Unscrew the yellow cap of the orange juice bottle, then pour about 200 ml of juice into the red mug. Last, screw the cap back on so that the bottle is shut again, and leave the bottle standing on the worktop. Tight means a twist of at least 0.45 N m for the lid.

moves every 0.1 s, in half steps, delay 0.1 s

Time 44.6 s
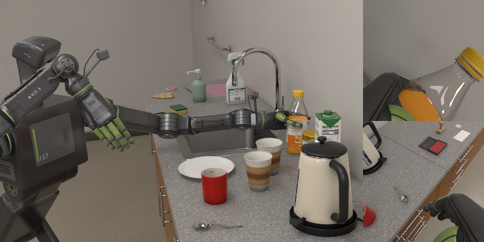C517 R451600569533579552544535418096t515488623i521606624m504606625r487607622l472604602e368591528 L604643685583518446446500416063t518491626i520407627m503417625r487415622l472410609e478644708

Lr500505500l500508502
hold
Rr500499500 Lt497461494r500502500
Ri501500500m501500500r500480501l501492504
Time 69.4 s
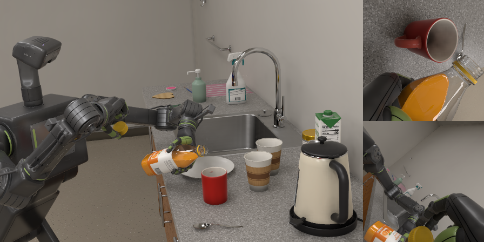C517 R451598565530578554505442581033t515523624i524569625m506572625r490543556l478541551e385622532 L487640607443506418463409519049t512485624i522419625m504423630r488417621l473413610e476640718

hold
hold
hold
hold
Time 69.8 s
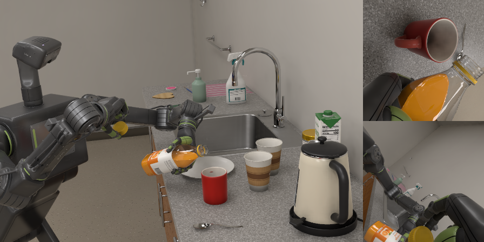C517 R451598565530578554505442581033t515523624i524569625m506572625r490543556l478541551e385622532 L487640607443506418463409519049t512485624i522419625m504423630r488417621l473413610e476640718

hold
hold
hold
hold
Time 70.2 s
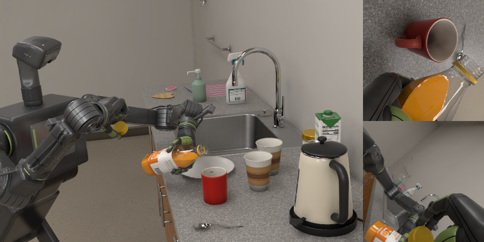C517 R451598565530578554505442581033t515523624i524569625m506572625r490543556l478541551e385622532 L487640607443506418463409519049t512485624i522419625m504423630r488417621l473413610e476640718

hold
hold
hold
hold
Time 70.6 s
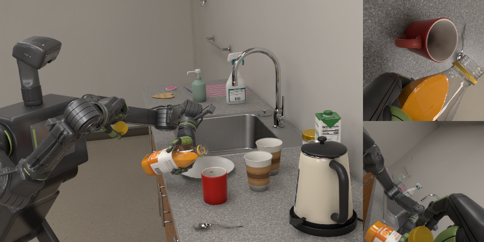C517 R451598565530578554505442581033t515523624i524569625m506572625r490543556l478541551e385622532 L487640607443506418463409519049t512485624i522419625m504423630r488417621l473413610e476640718

hold
hold
hold
hold
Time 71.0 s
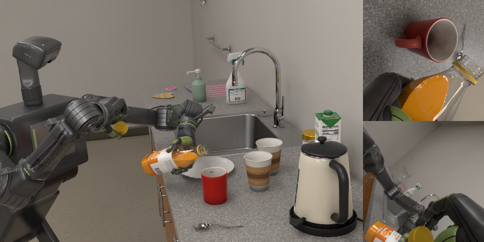C517 R451598565530578554505442581033t515523624i524569625m506572625r490543556l478541551e385622532 L487640607443506418463409519049t512485624i522419625m504423630r488417621l473413610e476640718

hold
hold
hold
hold
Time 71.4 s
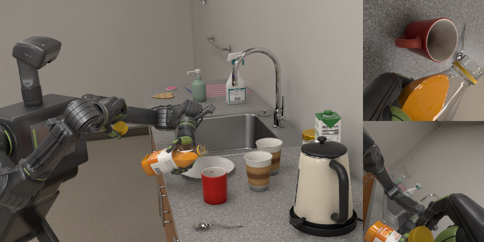C517 R451598565530578554505442581033t515523624i524569625m506572625r490543556l478541551e385622532 L487640607443506418463409519049t512485624i522419625m504423630r488417621l473413610e476640718

hold
hold
Rt503517496i498492498
hold
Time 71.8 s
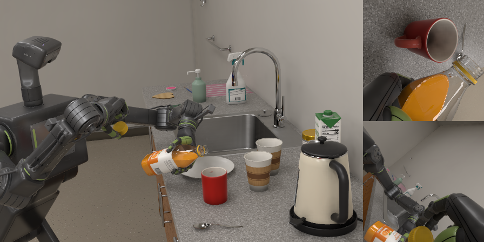C517 R451598565530578554505442581033t515523624i524569625m506572625r490543556l478541551e385622532 L487640607443506418463409519049t512485624i522419625m504423630r488417621l473413610e476640718

hold
hold
Rt500512498i499495499m500496499
hold
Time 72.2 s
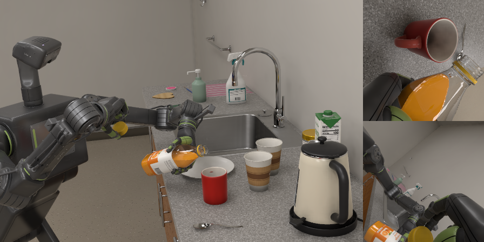C517 R451598565530578554505442581033t516523624i523570625m506572625r490543556l478541551e385622532 L487640607443506418463409519049t512485624i522419625m504423630r488417621l473413610e476640718

hold
hold
hold
hold
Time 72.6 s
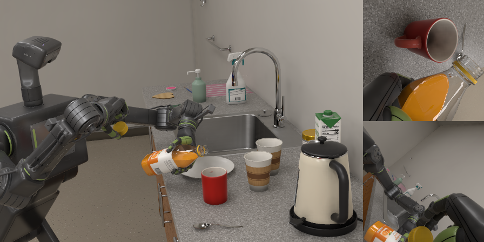C517 R451598565530578554505442581034t516523625i523570625m506572625r490543556l478541551e385622532 L487640607443506418463409519049t512485624i522419625m504423630r488417621l473413610e476640718

hold
hold
L496496497502496504500
L497496495502492508500
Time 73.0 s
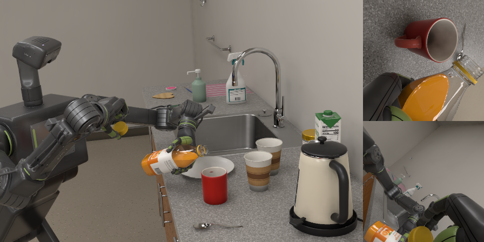C517 R451598565530578554505442581034t516523625i523570625m506572625r490543556l478541551e385622532 L487640607444505417463409519049t512485624i522419625m504423630r488417621l473413610e476640719

L496500495504494509500
Rt499512497 L495500498504498509500
L496500500505500511500
L496502502507500510500
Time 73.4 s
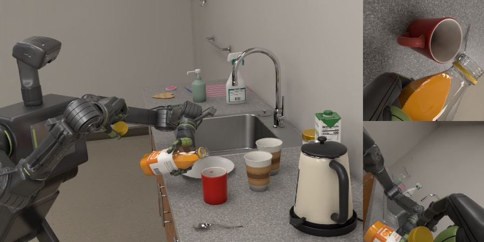C517 R451598565530578554505442581034t515523624i523570625m506573625r490543556l478541551e385622532 L487641607446503416469406516049t513485624i522419625m504423630r488417621l473413610e476640718

L496502502507500510500
L496500500507500510500
L496500500506500508500
L496500500505500506500
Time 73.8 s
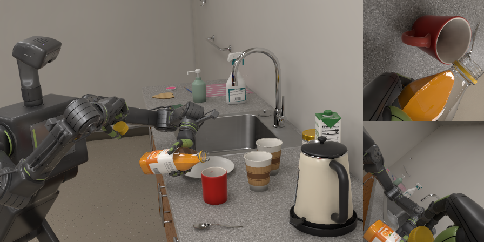C517 R451598565530578554505442581034t514523624i523570625m506573625r490543556l478541551e385622532 L487642607446503416475404513049t513485624i522419625m504423630r488417621l473413610e476641717

L498498501505500506500
hold
L496494500503500505500
L496492500503500505500
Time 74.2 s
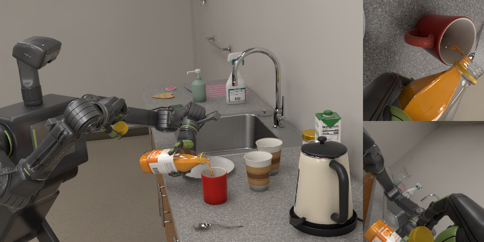C517 R451598565530578554505442581034t514523624i523570625m506573625r490543556l478541551e385622532 L487642607446502416478403511049t513485624i522419625m504423630r488417621l473413610e476641716

hold
L497492499504500503500
L496492500
L496492500504500503500
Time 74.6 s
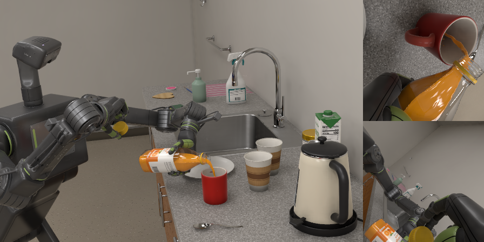C517 R451598565530578554505442581034t514523624i523570625m506573625r490543556l478541551e385622532 L487642607446502416480403510049t513485624i522419625m504423630r488417621l473414610e477640716

hold
L497492499502500504500
L497492499502500504500
L496492502504500503500
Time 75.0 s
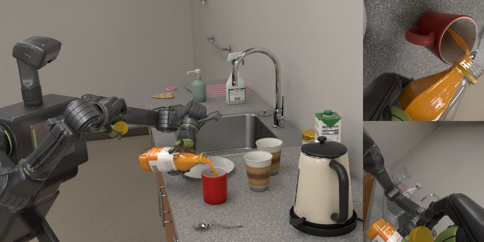C517 R451598565530578554505442581034t514523624i523570625m506573625r490543556l478541551e385622532 L487641607446502416482402510049t513485624i522419625m504423630r488417621l473414610e477640715

L496494502504500503500
hold
L497494499
L497494499501500502500
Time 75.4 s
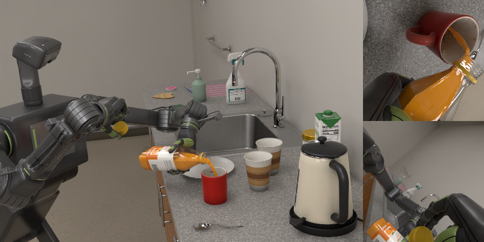C517 R451598565530578554505442581034t514523624i523570625m506573625r490543556l478541551e385622532 L487641607446502416483402509049t513485624i522419625m504423630r488417621l473414610e477640715

hold
L496494500504500503500
hold
Rt502511498i500494499
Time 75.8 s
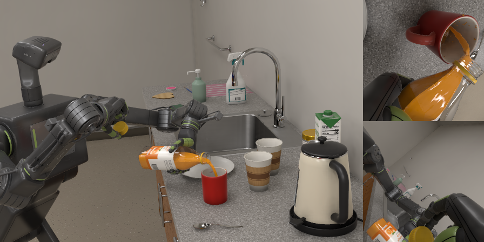C517 R451598565530578554505442581034t514523624i523570625m506573625r490543556l478541551e385622532 L487640607446502416484402508049t513485624i522419625m504423630r488418621l473414610e477640714

hold
hold
hold
hold
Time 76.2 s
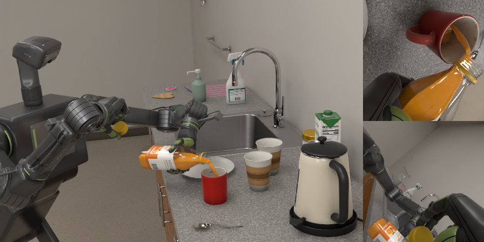C517 R451598565530578554505442581034t516523624i524570625m506573625r490543556l478541551e385622532 L487640607446502416484402508049t513485624i522419625m504423630r488418621l473414610e477640714

L498494501
L500492500501500502500
L498492501502500504500
L497492499504500505500
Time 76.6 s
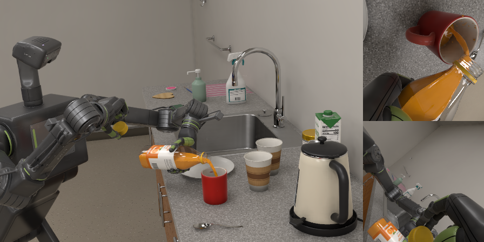C517 R451598565530578554505442581034t516523624i524570625m506573625r490543556l478541551e385622532 L487640607446501416485401508049t513485624i522419625m504423630r488418621l473414610e478640714

L497492499
hold
hold
hold
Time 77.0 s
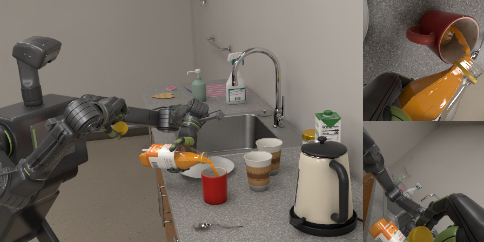C517 R451598565530578554505442581034t516523624i524570625m506573625r490543556l478541551e385622532 L487639607446501416487401507049t513485624i522419625m504423630r488418621l473414610e478640714

hold
hold
L496494500502500504500
L496494500503500505500
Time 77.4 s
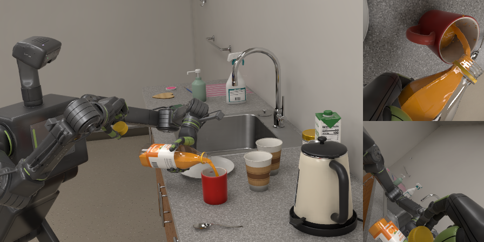C517 R451598565530578554505442581034t516523624i524570625m506573625r490543556l478541551e385622532 L487639607446501416487401507049t513485624i522419625m504423630r488418621l473414610e478640714

Rt500511498 L496492500503500505500
hold
L497494499503500501500
L497494499503500501500
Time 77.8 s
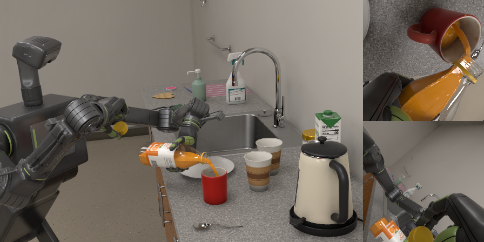C517 R451598565530578554505442581034t515523624i524570625m506573625r490543556l478541551e385622532 L487639607446501416490401506049t513485624i522419625m504423630r488418621l473414610e478640713

hold
hold
hold
L496496502
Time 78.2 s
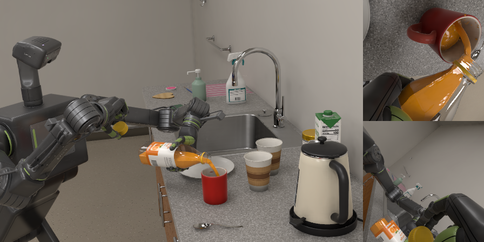C517 R451598565530578554505442581034t515523624i524570625m506573625r490543556l478541551e385622532 L487639607446501416490401506049t514485624i522419625m504423630r488418621l473414610e478640713

hold
L496498500
L496502500498500496500
L496506500496500491500
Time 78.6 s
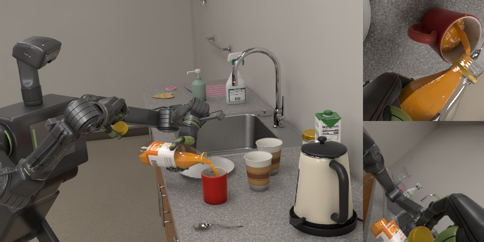C517 R451598565530578554505442581034t515523624i524570625m506573625r490543556l478541551e385622532 L487639607446501416489401506049t514485624i521419625m504423630r488418621l473414610e478640713

L496512502492500484500
L496516502491500480500
L496504502489500476500
L497490499489500476500
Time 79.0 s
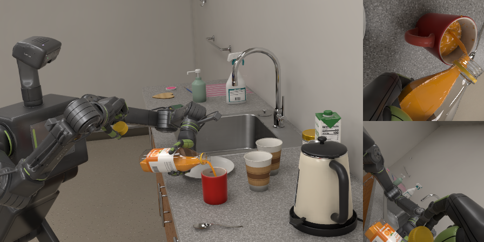C517 R451598565530578554505442581034t515523624i524570625m506573625r490543556l478541551e385622532 L487642607446502416475404514049t514485624i522419625m504423630r488418621l473414610e476641717

L497486499493500481500
L497490499497500488500
hold
hold
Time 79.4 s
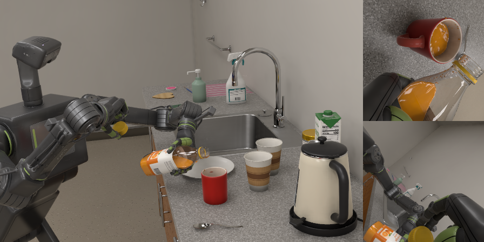C517 R451598565530578554505442581034t515523624i524570625m506573625r490543556l478541551e385622532 L487641607446504416465408518049t513485624i522419625m504423630r488418621l473414610e475640718

hold
hold
hold
hold
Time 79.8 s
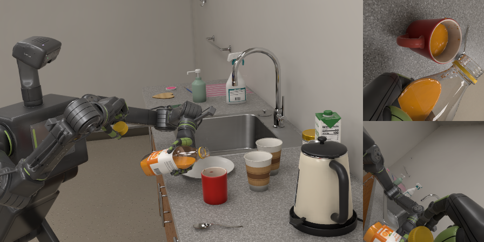C517 R451598565530578554505442581034t515523624i524570625m506573625r490543556l478541551e385622532 L487641607446504416465408518049t513485624i522419625m504423630r488418621l473414610e475640718

hold
hold
hold
hold
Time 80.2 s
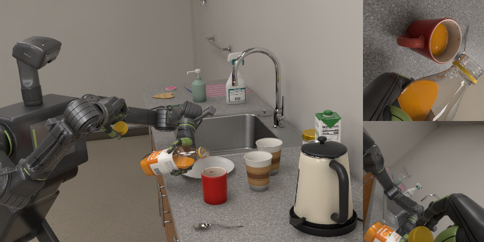C517 R451598565530578554505442581034t515523624i524570625m506573625r490543556l478541551e385622532 L487641607446504416465408518049t513485624i522419625m504423630r488418621l473414610e475640718

hold
hold
hold
hold
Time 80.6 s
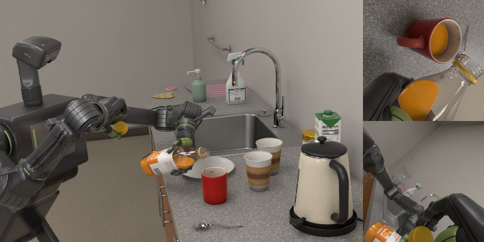C517 R451598565530578554505442581034t515523624i524570625m506573625r490543556l478541551e385622532 L487641607446504416465408518049t513485624i522419625m504423630r488418621l473414610e475640718

hold
hold
hold
L498492501499500498500
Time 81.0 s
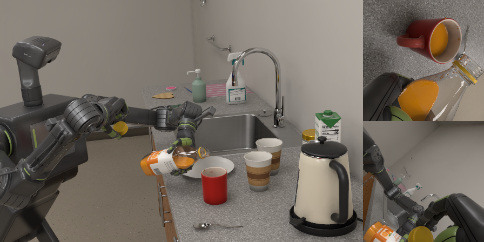C517 R451598565530578554505442581034t515523624i524570625m506573625r490543556l478541551e385622532 L487641607446504416465408518049t513485624i522419625m504423630r488418621l473414610e475640718

L498490501497500493500
L500486500496502486500
L500484500493504481500
L499478498493506475500
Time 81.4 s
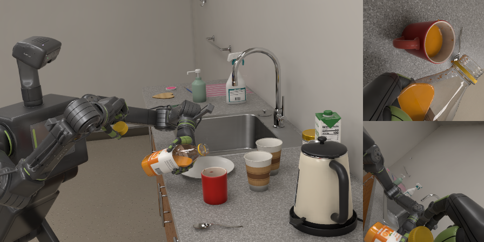C517 R451598565530578554505442581034t515523624i524570625m506573625r490543556l478541551e385622532 L488639607445506417457412522049t513485624i522419625m504423630r488418621l473414610e475640719

L496474495492508473500
L489468490493510472500
L482466486497510470500
L477464484499512470500
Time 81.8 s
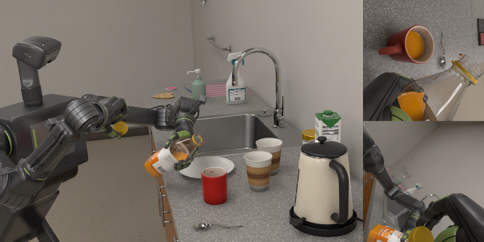C517 R451598565530579554505442581034t515523624i524570625m506573625r490543556l478541551e385622532 L486634605442514420441425530049t513485624i522420625m504423630r488418621l473414610e476639718

L472462482502514471500
L471462481502516472500
L473462480502516472500
L474462481503516470500
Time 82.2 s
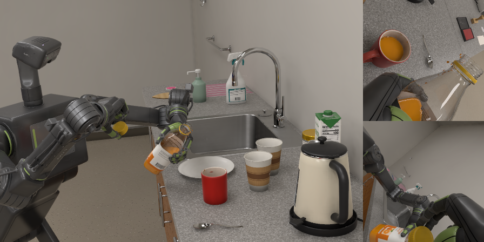C517 R451598565530578554505442581034t515523624i524570625m506573625r490543556l478541551e385622532 L481627601438528427430439537049t513485624i521420625m504423630r488418621l473414610e480637711

L472462482503514470500
L471462481502514471500
L471464481502516471500
L471470481502516471500t507448479i499530493r500507500
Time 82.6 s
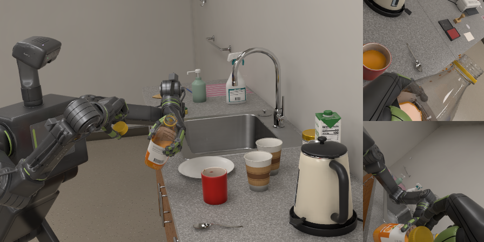C517 R451598565530578554505442581034t515523624i524570625m506573625r490543556l478541551e385622532 L475620597438542434422456545049t513485624i521420625m504424630r488418621l473414610e483633703

L471482481502514471500
L470502479502514471500
R498500501 L468520480502514471500
R501508506 L467538478502514471500
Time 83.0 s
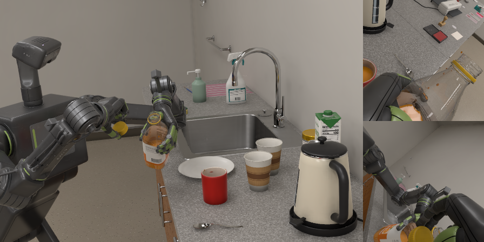C517 R451598565530578554505442581034t515523624i524570625m506573625r490543556l478541551e385622532 L469621593442556441420473553049t513485624i521420625m504424630r487419622l473414610e485632697

R505518515e497510499 L469548477502514471500
R508528523 L473548480501514473500e499514487
R512536525 L476540482501512478500e499514494
R512534525502500499500 L481528489501508484500e499512494
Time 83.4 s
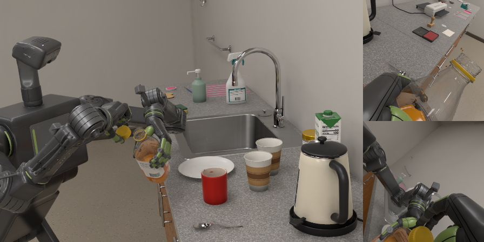C517 R453604569530578554505442581034t515523624i524570625m506573625r490543556l478541551e384626533 L464632588448567446422488561049t514486624i521420625m504424630r487419622l473414610e484636695

R509526520 L486516493501504488500e499506489
R504516514 L492506497r500507499e501504497
R500508509 Le501498497
R498504505
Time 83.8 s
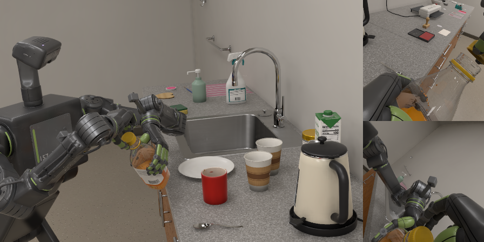C517 R455608572530578555505442581034t515523624i524570625m506573625r490543556l478541551e385629533 L463635587450569447422492563049t514486624i521420625m504424630r487419622l473414610e484637694

hold
hold
hold
hold
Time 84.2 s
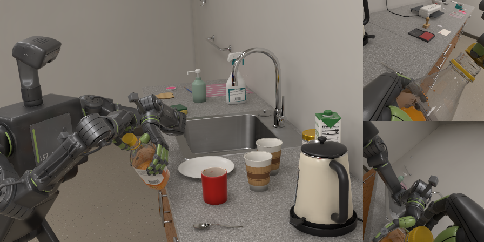C517 R455609572530578555505441581034t515523624i524570625m506573625r490543556l478541551e385630534 L463635587450569447422492563049t514486624i521420625m504424630r487419622l473414610e484637694

hold
hold
hold
hold
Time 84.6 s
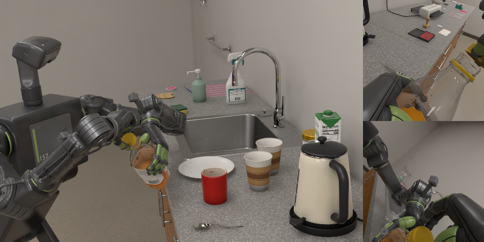C517 R455609572530578555505441581034t515523624i524570625m506573625r490543556l478541551e385630534 L463635587450569447422492562049t514486624i521420625m504424630r487419622l473414610e484637694

hold
R503496505495500504500
R507496510491500509500
R506500513490500507500
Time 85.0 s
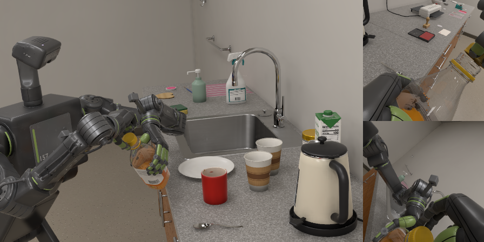C517 R456608573528581552507444583034t515523624i524570625m506573625r490543556l478541551e386627534 L463635587450569447422492562049t514486624i521420625m504424630r487419622l473414610e484637694

R503506512
R502508508
R501510506t501512497i499494498m500495499
Rt501514497i499493498m500495499
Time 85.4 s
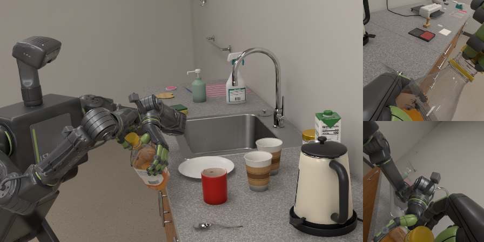C517 R457610574527582550507446584033t515522624i524569625m506572625r490543556l478541551e387627535 L463636587450569447422492562049t514486624i521420625m504424630r487419622l473414610e484637694

Rt501516496m500494499
Rt502517496i499492498
hold
Rm500493499
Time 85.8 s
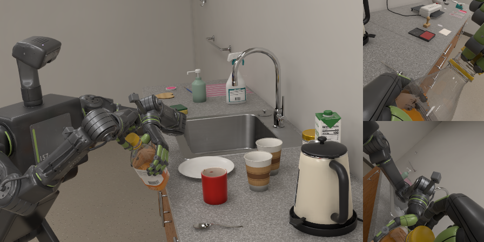C517 R457610575527582550507446584033t515523624i523569625m506572625r490543556l478541551e387628535 L463636587450569447422491562049t514486624i521420625m504424630r487419622l473414610e484637694

hold
hold
R496498500
R494494496
